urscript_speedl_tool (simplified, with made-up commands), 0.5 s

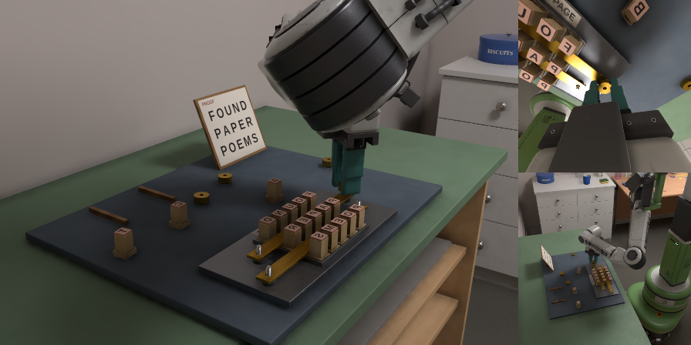R 134 329 810, 1 100 1, -29 -1 96, 24. Base. Camera 385, 0 36 93, 100 0 0

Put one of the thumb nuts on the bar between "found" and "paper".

speedl(in_tool([-0.001, 0.003, 0.001, 0.00, 0.00, 1.94]), a=5)
rq_move(255)
set_base([0.000, 0.000, 0.000])
